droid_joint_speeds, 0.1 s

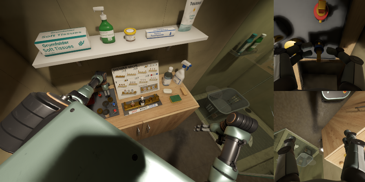R joints 11 4 103 4 -114 -89, 462 -257 1013, 0 0 -100, 0 100 0, 126, tips 0 -75 146, 12 74 147, -12 74 147. L joints 14 38 53 38 -74 -154, 430 564 875, 0 0 -100, 66 75 0, 34, tips 0 26 129, 12 -25 130, -12 -25 131. Torso joints 909. Base. Head 32 54. Camera 116 40 1661, 50 31 -81, 53 -85 0

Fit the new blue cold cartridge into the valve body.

[0.00, 0.00, 0.00, 0.00, 0.00, 0.00, 0.00, 0.000, 0.000, 0.000, 0.000, 0.000, 0.000, 0.000, 0.000, 0.000, 0.01, -0.01, -0.02, -0.01, 0.01, -0.01, 0.74, 0.000, 0.000, 0.000, 0.000, 0.000, 0.000, 0.000, 0.000, 0.000, 0.000, 0.000, 0.000, 0.00, 0.00, 0.00]
